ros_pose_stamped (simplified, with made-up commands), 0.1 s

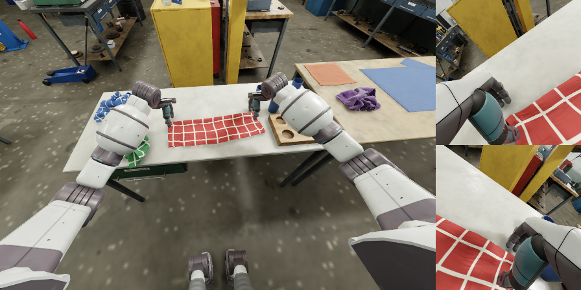R 789 -274 832, -14 -1 -99, 99 1 -14, 61, tips 21 17 153, 30 98 154, 6 99 154. L 780 213 832, -14 0 -99, -99 -2 14, 59, tips 21 -17 153, 30 -97 155, 6 -98 155. Base. Camera 179 -7 1444, 55 -5 -84, -9 -100 0
right_pose: {position: {x: 0.7891, y: -0.2744, z: 0.8318}, orientation: {x: -0.702, y: -0.709, z: 0.051, w: 0.045}}
right_gripper: {position: 0.0614}
right_thumb: {thumb_x: 0.0212, thumb_y: 0.0166, thumb_z: 0.1533}
right_index: {index_x: 0.0298, index_y: 0.0983, index_z: 0.1545}
right_middle: {middle_x: 0.0056, middle_y: 0.0986, middle_z: 0.1543}
left_pose: {position: {x: 0.7801, y: 0.2134, z: 0.8321}, orientation: {x: 0.712, y: -0.698, z: -0.052, w: 0.048}}
left_gripper: {position: 0.0593}
left_thumb: {thumb_x: 0.0215, thumb_y: -0.0174, thumb_z: 0.1532}
left_index: {index_x: 0.0299, index_y: -0.0966, index_z: 0.1548}
left_middle: {middle_x: 0.0057, middle_y: -0.0977, middle_z: 0.1547}
base: {forward: 0.0000, left: 0.0000, turn_left: 0.000}

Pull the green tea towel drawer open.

right_pose: {position: {x: 0.7921, y: -0.2746, z: 0.8317}, orientation: {x: -0.702, y: -0.709, z: 0.051, w: 0.045}}
right_gripper: {position: 0.0613}
right_thumb: {thumb_x: 0.0215, thumb_y: 0.0169, thumb_z: 0.1531}
right_index: {index_x: 0.0299, index_y: 0.0985, index_z: 0.1546}
right_middle: {middle_x: 0.0055, middle_y: 0.0989, middle_z: 0.1546}
left_pose: {position: {x: 0.7830, y: 0.2131, z: 0.8320}, orientation: {x: 0.712, y: -0.698, z: -0.052, w: 0.048}}
left_gripper: {position: 0.0608}
left_thumb: {thumb_x: 0.0214, thumb_y: -0.0171, thumb_z: 0.1534}
left_index: {index_x: 0.0297, index_y: -0.0988, index_z: 0.1545}
left_middle: {middle_x: 0.0056, middle_y: -0.0987, middle_z: 0.1550}
